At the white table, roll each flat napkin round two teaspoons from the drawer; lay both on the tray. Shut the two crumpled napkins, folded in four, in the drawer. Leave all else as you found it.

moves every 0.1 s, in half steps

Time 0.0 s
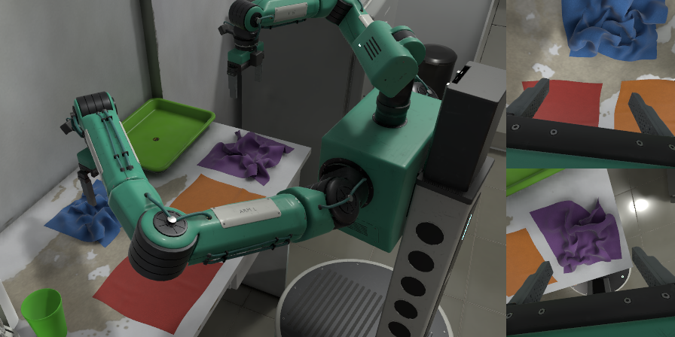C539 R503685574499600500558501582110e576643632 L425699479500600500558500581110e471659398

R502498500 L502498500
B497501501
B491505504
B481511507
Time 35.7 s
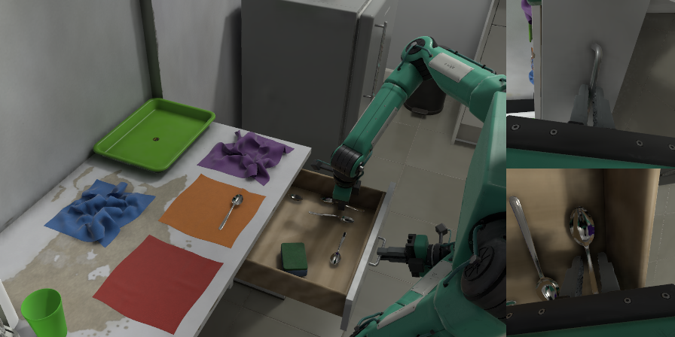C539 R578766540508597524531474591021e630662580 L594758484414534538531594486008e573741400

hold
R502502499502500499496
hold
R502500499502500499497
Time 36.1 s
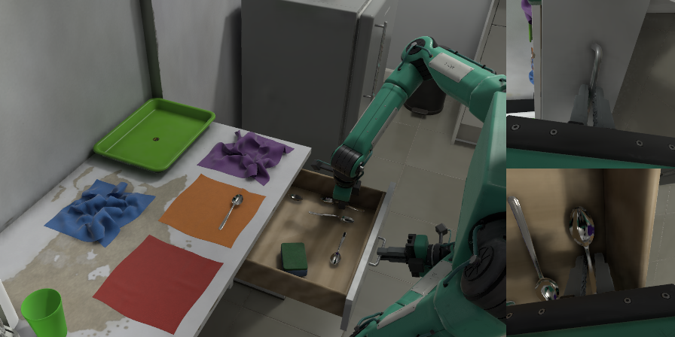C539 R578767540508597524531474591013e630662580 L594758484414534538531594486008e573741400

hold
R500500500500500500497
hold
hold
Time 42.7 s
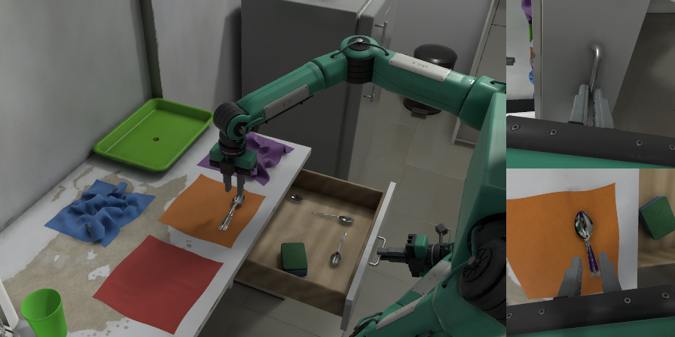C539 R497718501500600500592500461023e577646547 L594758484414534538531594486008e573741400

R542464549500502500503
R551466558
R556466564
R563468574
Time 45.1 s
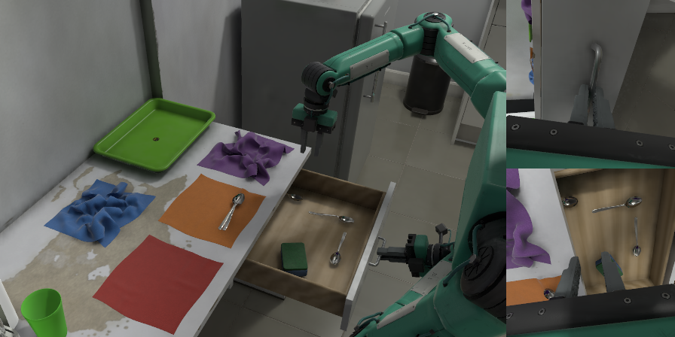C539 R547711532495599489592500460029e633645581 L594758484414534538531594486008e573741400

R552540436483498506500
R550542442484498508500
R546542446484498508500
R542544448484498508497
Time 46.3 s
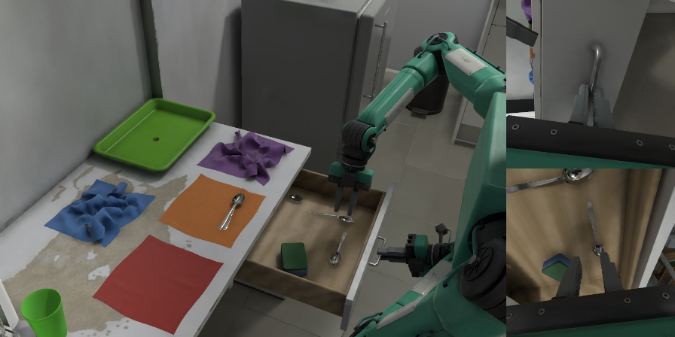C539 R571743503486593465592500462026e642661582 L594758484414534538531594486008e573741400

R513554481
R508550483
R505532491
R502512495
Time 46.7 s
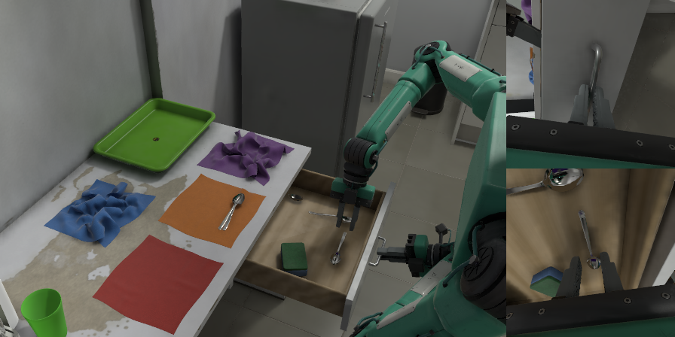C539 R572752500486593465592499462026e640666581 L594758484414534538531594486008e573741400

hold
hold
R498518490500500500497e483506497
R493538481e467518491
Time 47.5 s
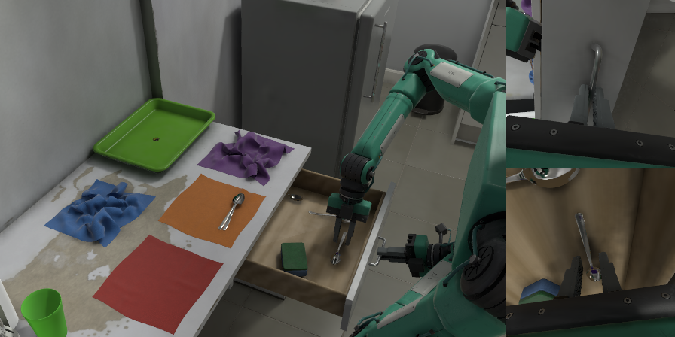C539 R570763496486593465592499462023e633672579 L594758484414534538531594486008e573741400

R498520490
R498514492
R498506496
hold
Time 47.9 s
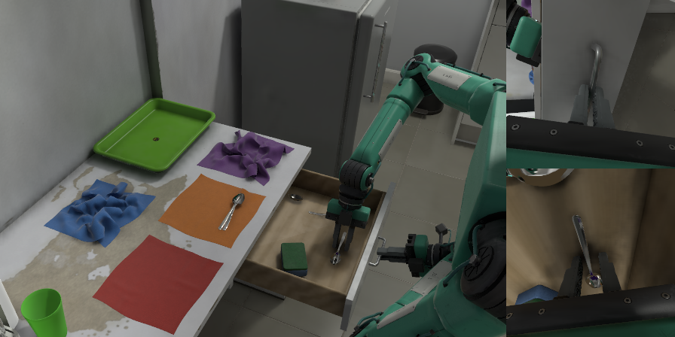C539 R570766494486593465592499462023e631674578 L594758484414534538531594486008e573741400

R501502497502500499496
hold
R501500497500500500496
hold
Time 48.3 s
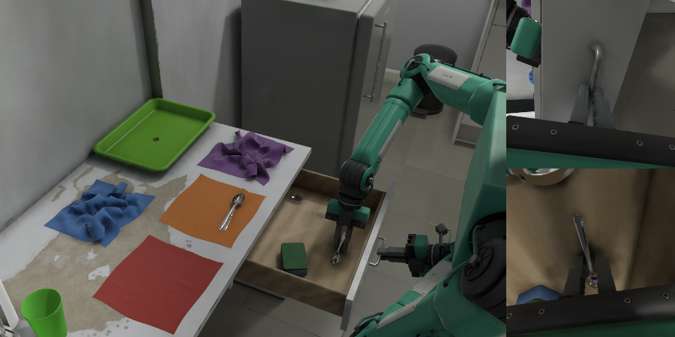C539 R570767494486593466592500462015e631675578 L594758484414534538531594486008e573741400

R501500497500500500496
hold
R501500497500500500497
hold
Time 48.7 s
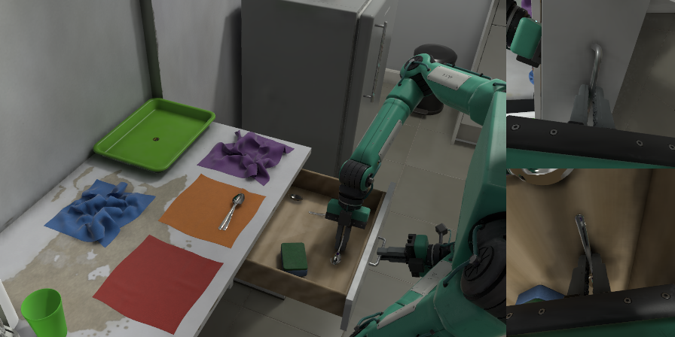C539 R570767494486593466592500462006e631675578 L594758484414534538531594486008e573741400

R502500499500500500497
hold
hold
hold
R499470498
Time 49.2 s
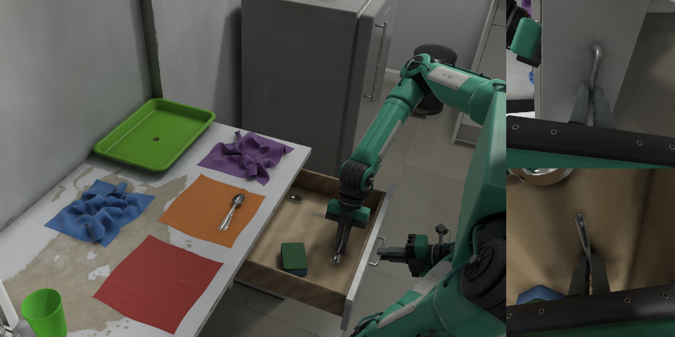C539 R570767494486593466592500462005e631675578 L594758484414534538531594486008e573741400

R496440500500500500505
R490426502e504462509
R486428504e500458509
R478428499
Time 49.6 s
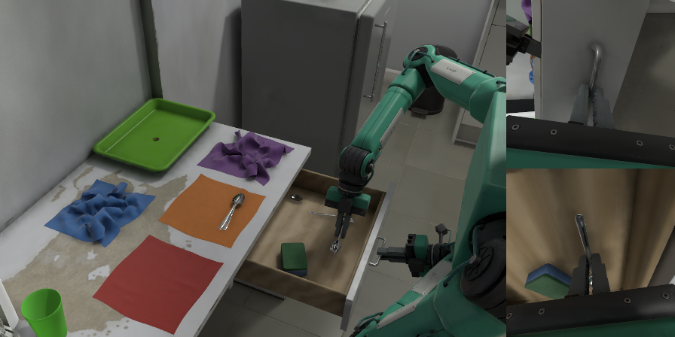C539 R568753495486593466592500461005e632668580 L594758484414534538531594486008e573741400

R468426493
R457426483
R445426472
R434430462
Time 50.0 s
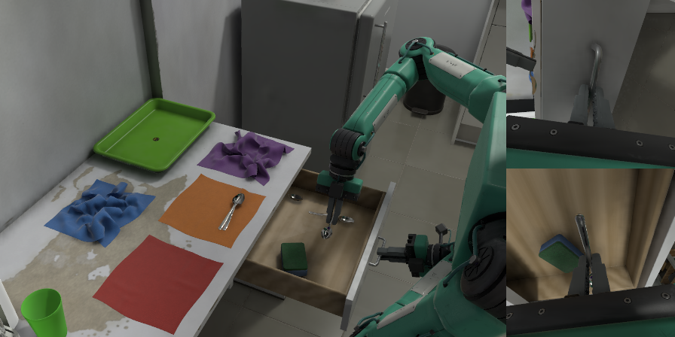C539 R559738492486593466592500462005e625662579 L594758484414534538531594486008e573741400

R428438458e424472478
R425452457
R425466457
R424482456
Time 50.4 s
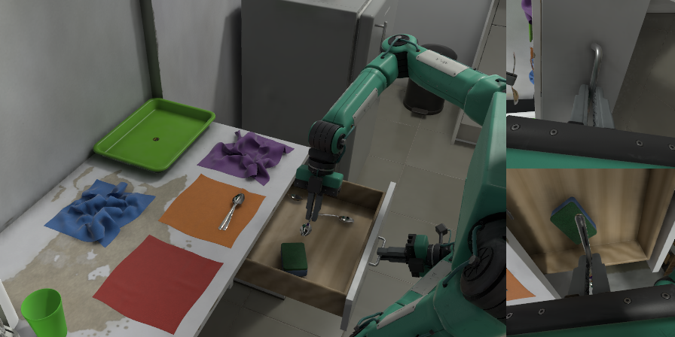C539 R544728483487593466592499462005e609657573 L594758484414534538531594486008e573741400

R419490454500500504500
R413496450
R409496445502502504500e415502440
R420496451e429496447
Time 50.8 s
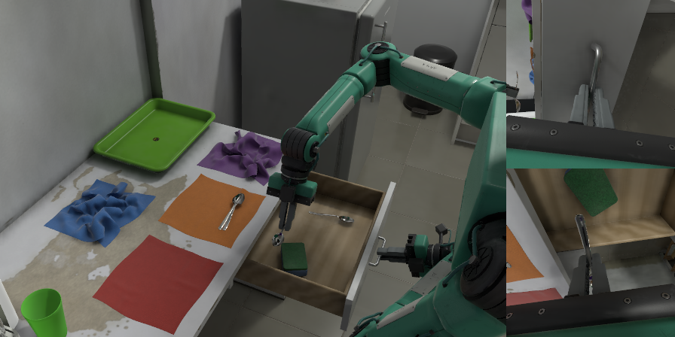C539 R525727473485593466592501461005e592658562 L594758484414534538531594486008e573741400

R436496461
R446498468
R448498469502500504500
R447498467
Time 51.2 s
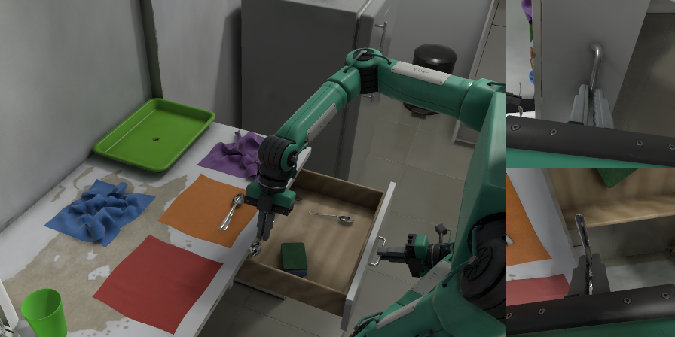C539 R513727465484593467592502461005e582659552 L594758484414534538531594486008e573741400

R446496465
R447498467499502503500
R447498467
R447498467
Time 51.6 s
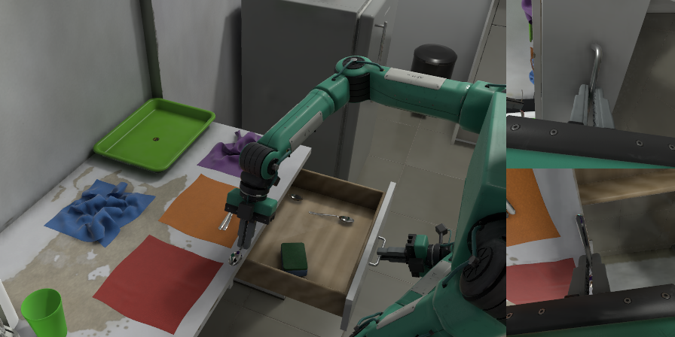C539 R501727458483593467592503460005e574660543 L594758484414534538531594486008e573741400

R449496466501500502500
R450496468
R447498467501502502500
R435498459502502504500
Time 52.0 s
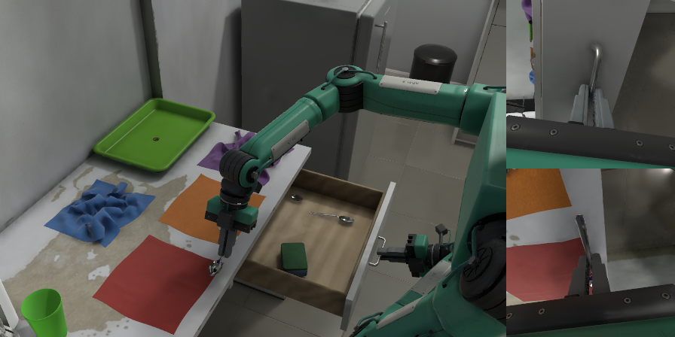C539 R492726452483593467592503460005e567661532 L594758484414534538531594486008e573741400

R423496452
R422496455502502504500
R431496461
R449496471500502504500
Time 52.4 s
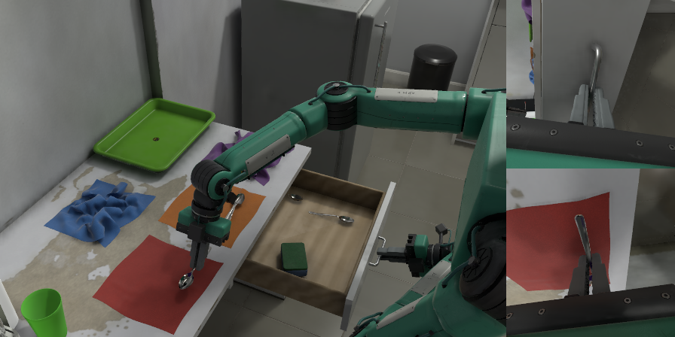C539 R476726442481593468591504459005e560663514 L594758484414534538531594486008e573741400

R461498478
R473504488502500504500
R483510492
R489518494
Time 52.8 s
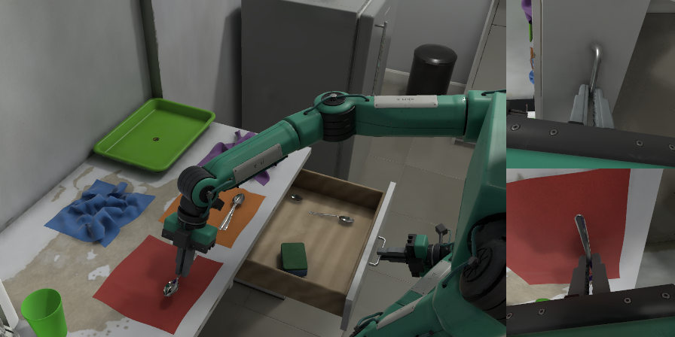C539 R468727438479593468591506459005e557664505 L594758484414534538531594486008e573741400

R490526498
R494530496
R497532499
R500520500
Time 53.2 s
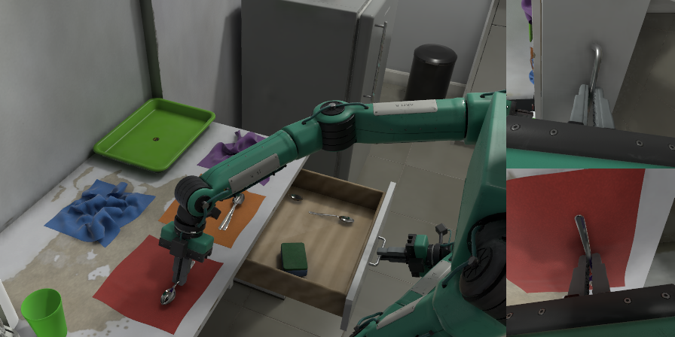C539 R466733437479593469591506459005e557668501 L594758484414534538531594486008e573741400

hold
hold
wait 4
R504496500
hold
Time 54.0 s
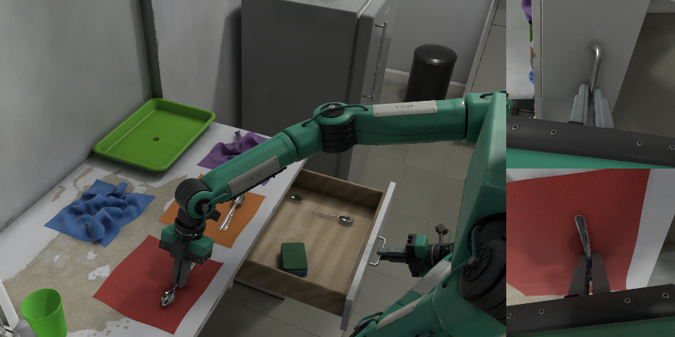C539 R466735437479593469591507459005e557668501 L594758484414534538531594486008e573741400

hold
hold
R503498501500500500513
hold
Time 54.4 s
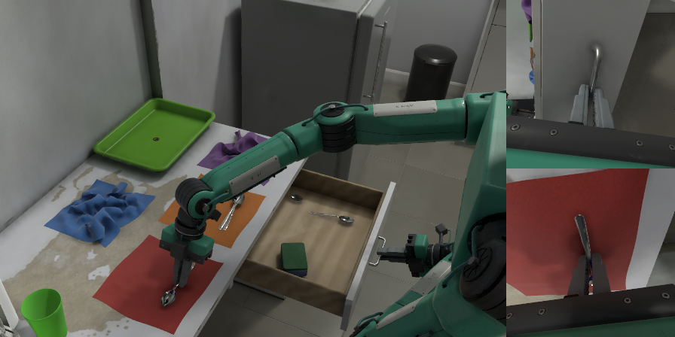C539 R466735437479593469591507459016e557668501 L594758484414534538531594486008e573741400

hold
hold
hold
hold
R504472505
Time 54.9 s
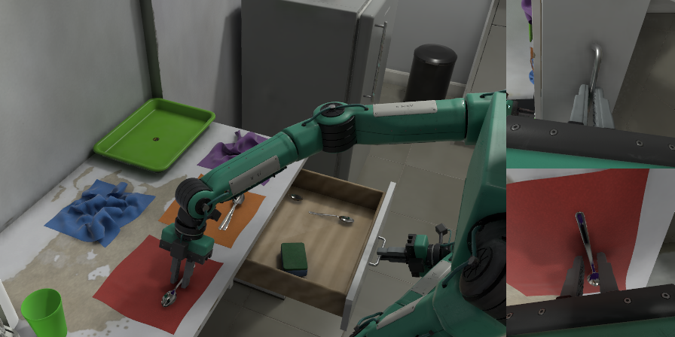C539 R466735437479593469591507459018e557668501 L594758484414534538531594486008e573741400

R509450509
R511444515
R516460517500498500500
R525478521500486500500
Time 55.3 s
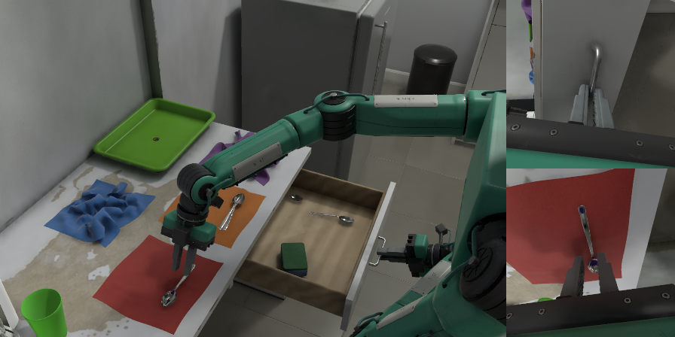C539 R468726440479593469591507459018e558663507 L594758484414534538531594486008e573741400

R534492526499474498500
R547498531498468496500
R558498535501466497503
R570500542501466497500
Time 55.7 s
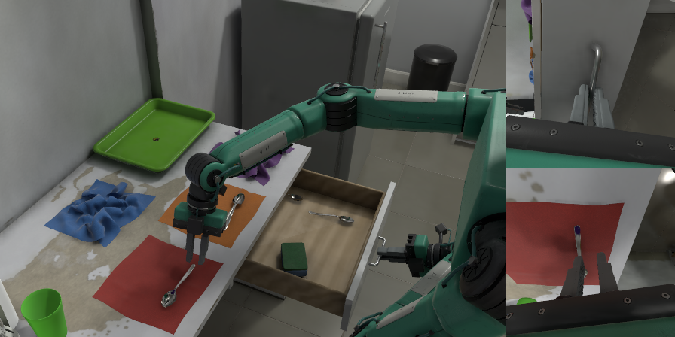C539 R477725446487593465598506479022e561663517 L594758484414534538531594486008e573741400

R579500547499466498500
R586500553498466496500
R594498556500466496500
R600500560500466496500e549498579
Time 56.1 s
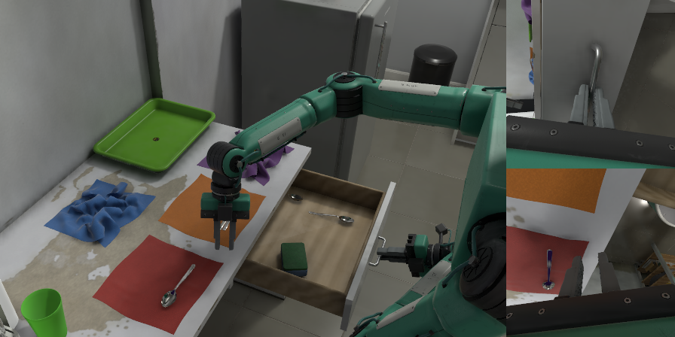C539 R494725457497593463600505504021e569664534 L594758484414534538531594486008e573741400

R601500561501468497500e553494577
R583500552501474497500
R565500541501480497500
R555500534498482496500
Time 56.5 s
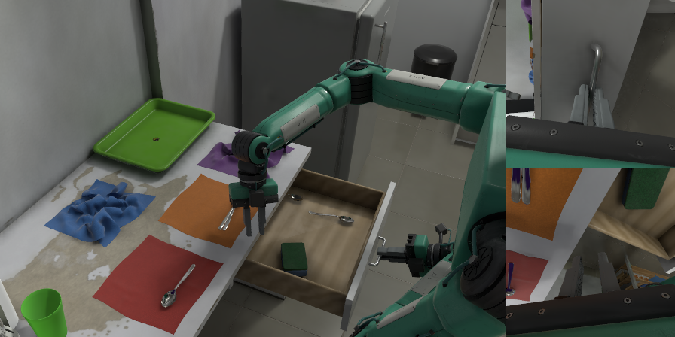C539 R511726469505593464597504523021e579663548 L594758484414534538531594486008e573741400

R553500533499482498500
R553498533501484497500
R553498533501484497500
R551500534499484498500
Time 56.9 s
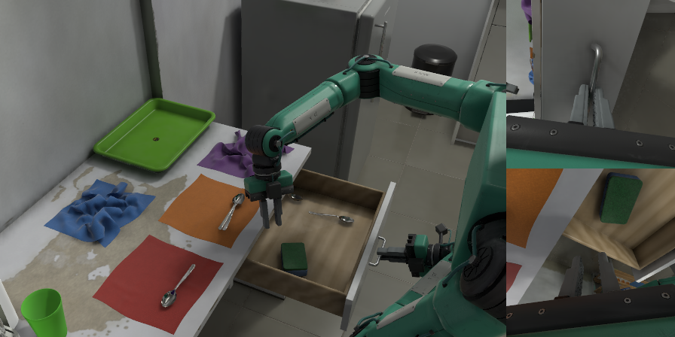C539 R522726476511593465594502535021e586663556 L594758484414534538532594486008e573741400

R554500537499482498500
R571500549501476497500
R584502563501470497503
R586502568501466497500e565492545
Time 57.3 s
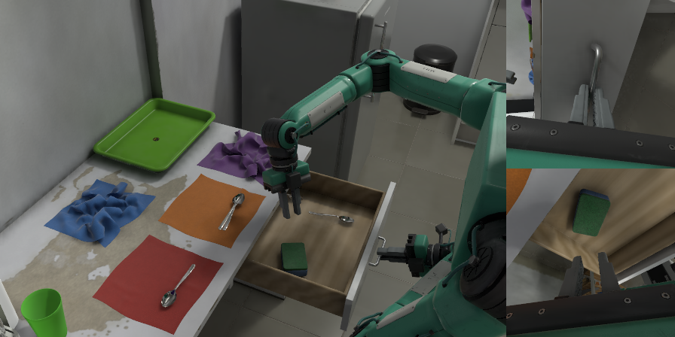C539 R536726487517593468587501550025e597663565 L594758484414534539532594486008e573741400

R581502566501466497500e560488539
R571502564500466496500
R561504565500468496500
R551510562499468498500
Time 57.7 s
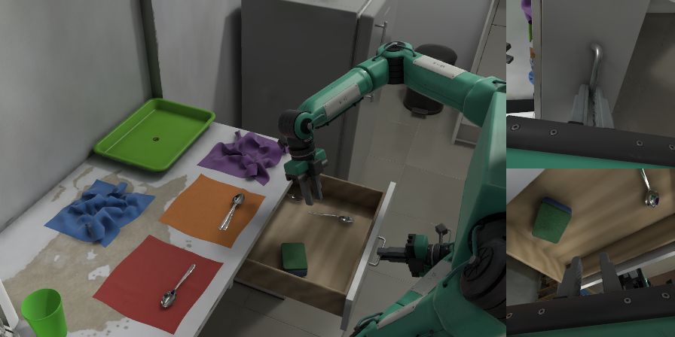C539 R550727501526593473572500569024e609662572 L594758484414534539531594486008e573741400

R545520559500470500500
R543534555502472499500
R540546554502472499500
R538556553500472500500e526510508
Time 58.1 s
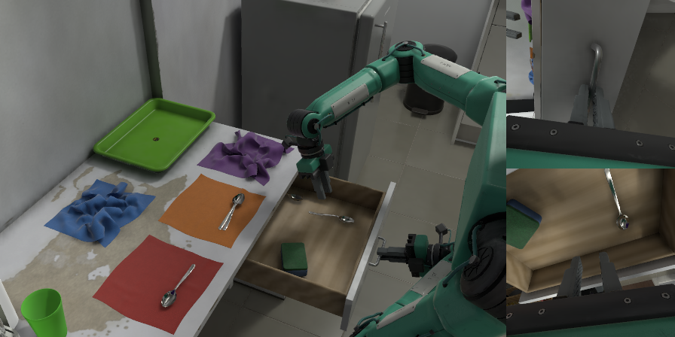C539 R559734514531593479556500583024e618664576 L594758484414534539532594486008e573741400

R534564555500470500500
R533566553502472499500
R529564548502474499500
R518538529500484500500
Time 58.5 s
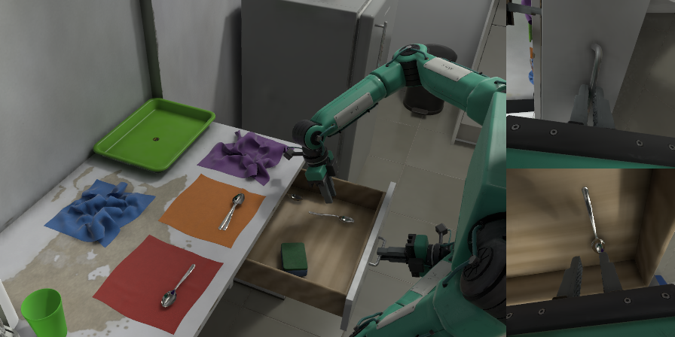C539 R565748525535593486538500593024e623667577 L594758484414534539531594486008e573741400

R508514512
hold
hold
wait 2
R498498496
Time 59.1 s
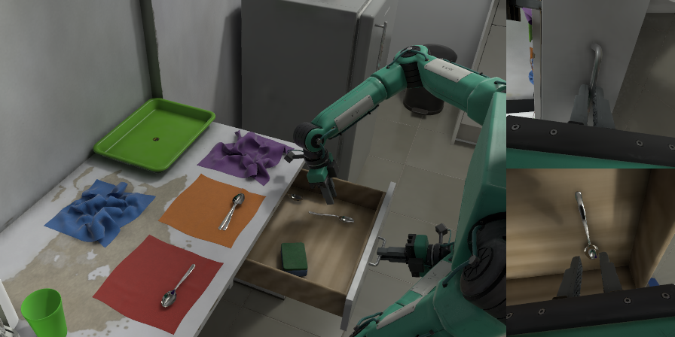C539 R566750527535593487535500594024e624667577 L594758484414534539531594486008e573741400

R497498495
hold
hold
hold
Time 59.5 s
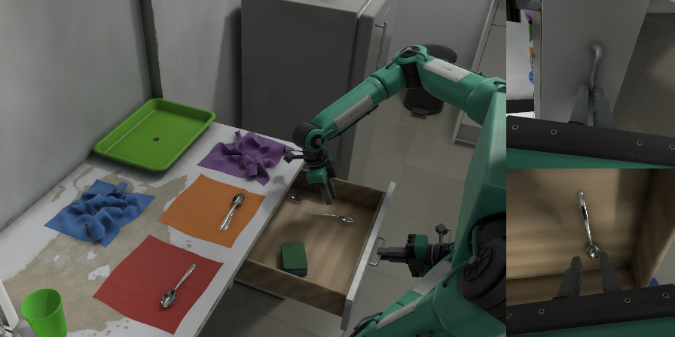C539 R566750527535593487535500594024e623668577 L594758484414534539531594486008e573741400

R506524499
R509548500500498500497
R511554499
R508546498
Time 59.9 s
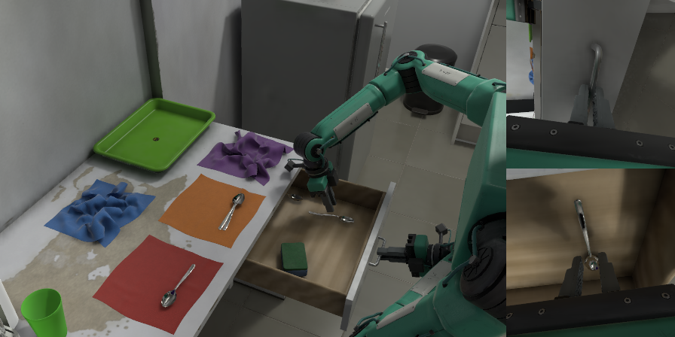C539 R567758527536593487535500594021e623671576 L594758484414534539531594486008e573741400

R507538497
R504532498
R503524497
R503516497
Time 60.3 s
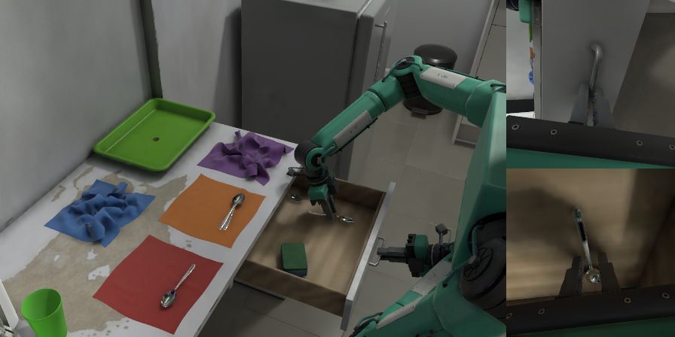C539 R568766526535593487534500594021e622675575 L594758484414534539531594486008e573741400

hold
hold
R500498500501500502496
hold
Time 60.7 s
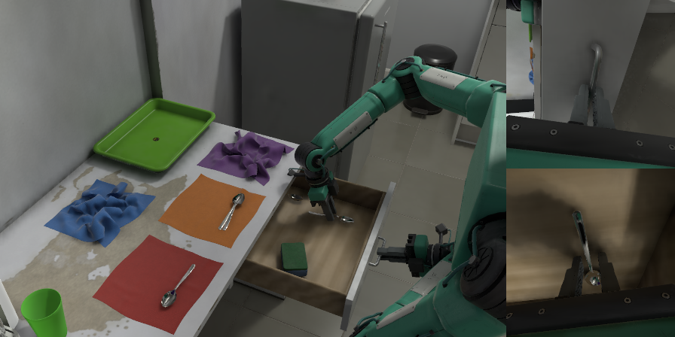C539 R568766526535593487534500594021e622675575 L594758484414534539531594486008e573741400

R502498499500500500496
hold
hold
R501498497500500500496
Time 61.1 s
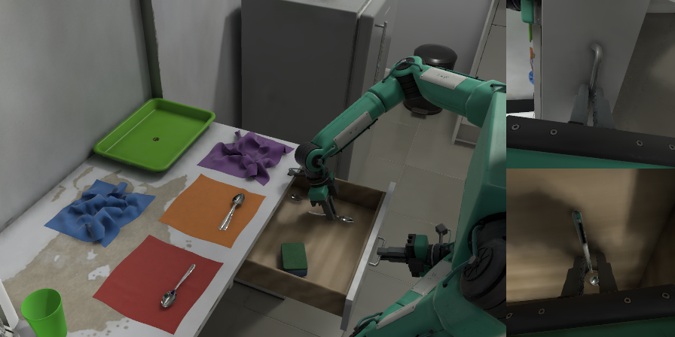C539 R568766526535593487534500594016e622675575 L594758484414534539531594486008e573741400

hold
R499498498500500500496
hold
R502498499502500499497
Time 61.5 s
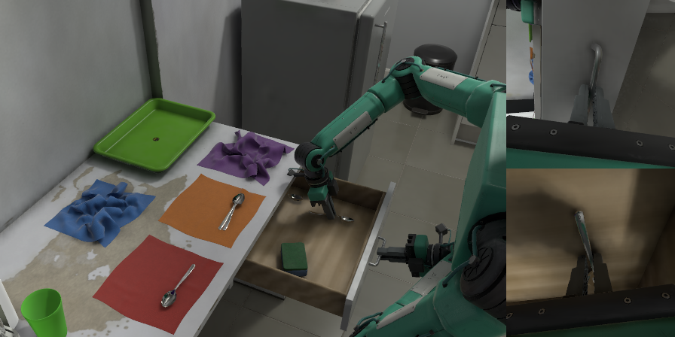C539 R568766526535593487534500594005e622675575 L594758484414534539531594486008e573741400

hold
hold
hold
R499498498500500500497
hold
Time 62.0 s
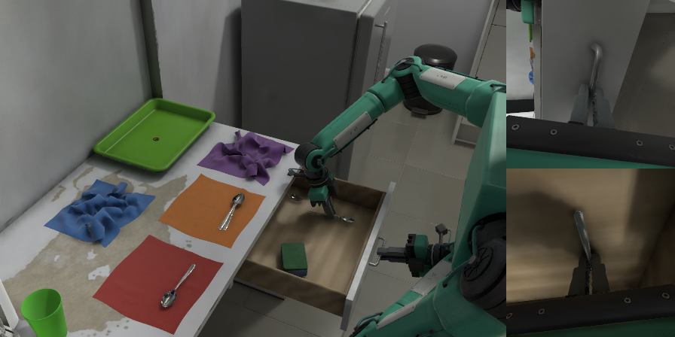C539 R568766526536593488534499594005e622675575 L594758484414534539531594486008e573741400

R502498499
R502498499500500500505
hold
hold
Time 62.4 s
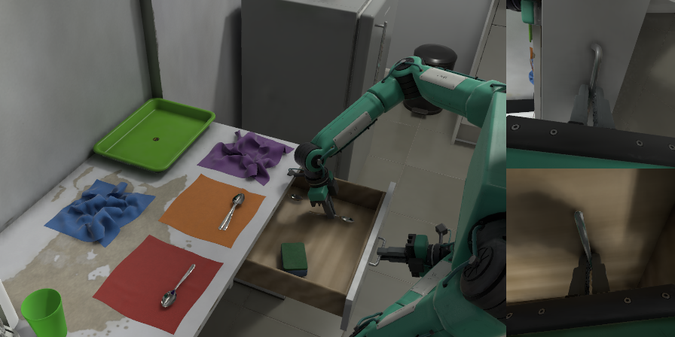C539 R568766526536593487534500594005e622675575 L594758484414534539531594486008e573741400

R503468497
R504438494
R501424493e509464511
R499428487500502500500e504464509
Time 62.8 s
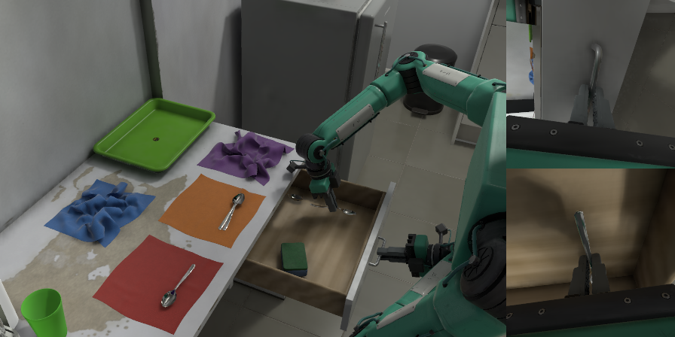C539 R568757526535593488534500594005e623671577 L594758484414534539531594486008e573741400

R492428482500512500500
R486428475500522500500
R475426465500528500500
R466426454500530500500
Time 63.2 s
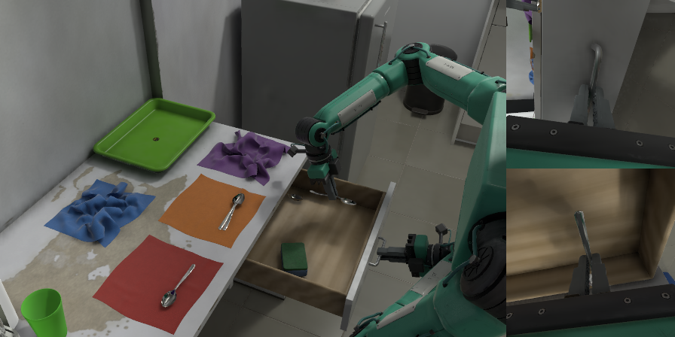C539 R565742521533593483547500588005e623665578 L594758484414534539531594486008e573741400

R458432447500528500500
R454440444500528500500
R453454440500528500500e453486484
R451468441500528500500e452488482
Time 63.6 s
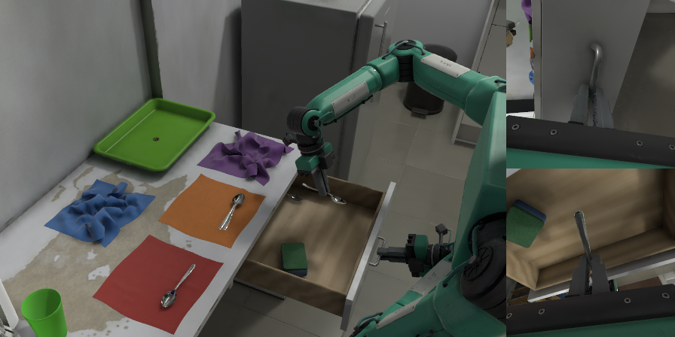C539 R556729509529593477564499577005e615662575 L594758484414534538531594486008e573741400

R452482443498530501500
R451492446499530503500
R449498447499530503500
R446496446499530503500
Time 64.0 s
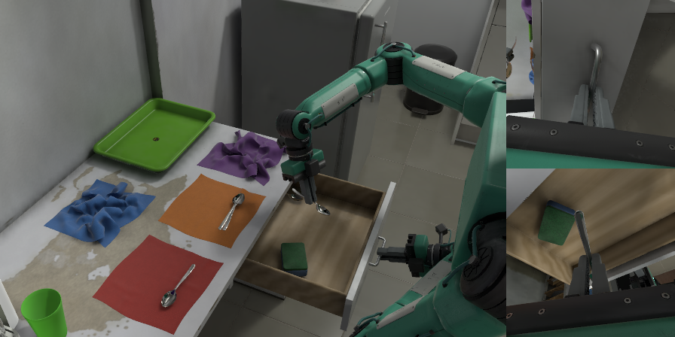C539 R547727499524593471578500563005e606662570 L594758484414534538531594486008e573741400

R444496445501530502500
R442498445502530504500
R437498445500530504500
R435496444499530503500
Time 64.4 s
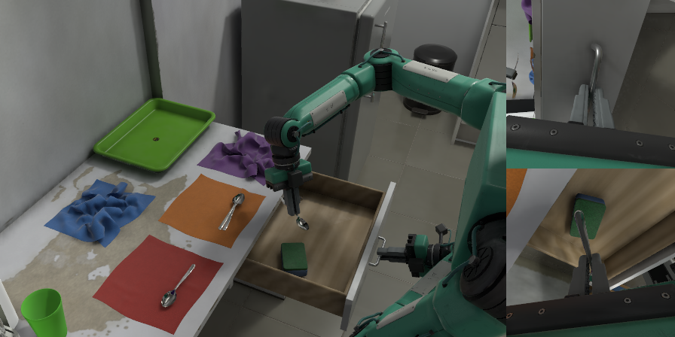C539 R533727486514593466591501542005e596664564 L594758484414534538531594486008e573741400

R435496444499530503500e446498459
R432498443500532504500
R428498445502532504500
R426498444501530502500
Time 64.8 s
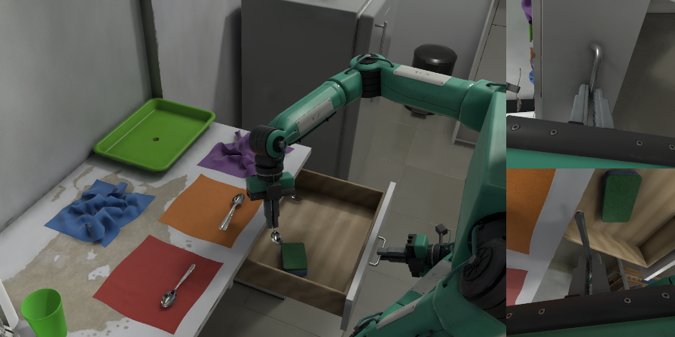C539 R519727474505593464598502521005e585664555 L594758484414534538531594486008e573741400

R423496443500530504500
R420496442500530504500
R420496440500530504500
R415496440500530504500
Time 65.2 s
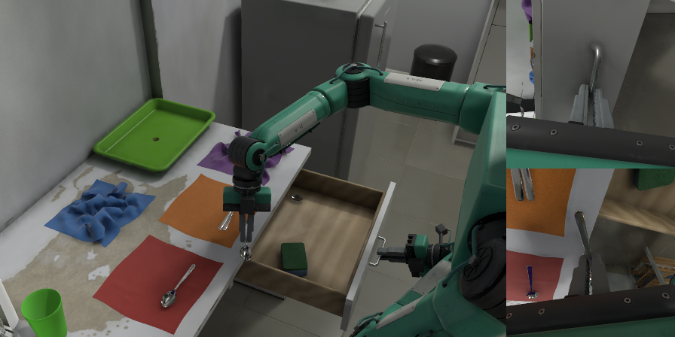C539 R502726461496593463600504499005e574664542 L594758484414534538531594486008e573741400

R413498441502530504500
R411498440502530504500
R411496440500530504500
R408496439500532504500
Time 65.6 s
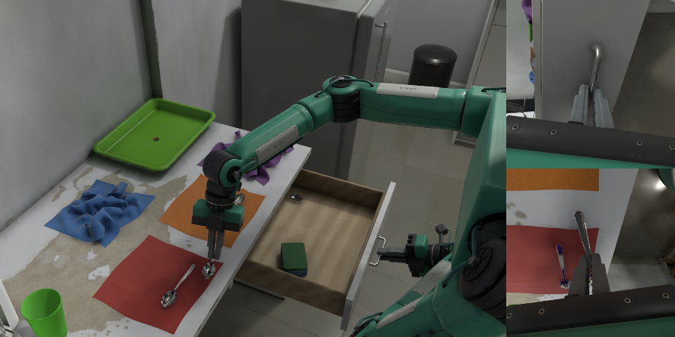C539 R483726448487593465597505477005e564664524 L594758484414534538531594486008e573741400

R405496438500532504500
R409496441500528504500
R443496462502518504500
R479498488
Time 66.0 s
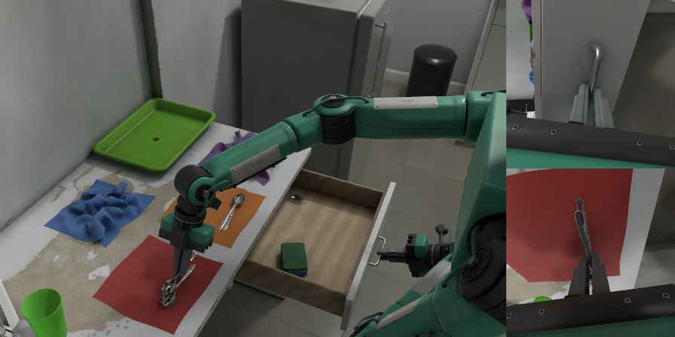C539 R466726436480593468591506459005e557664502 L594758484414534538531594486008e573741400

hold
hold
hold
hold
R503498503
